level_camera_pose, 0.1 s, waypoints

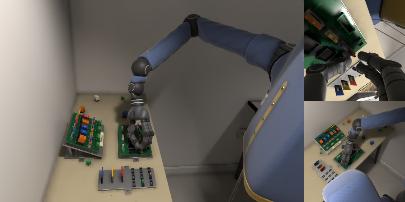R -2 688 857, 14 82 -56, 80 -43 -42, 11, tips 0 -18 177, 15 17 178, -15 16 178. Base. Camera 748, 3 47 88, 100 -7 0
R499672464514582444580457458011t500500500i500500500m500500500 B500500500

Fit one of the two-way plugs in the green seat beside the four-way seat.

R499671464514582444580457458019t500496500i500503499m500504500
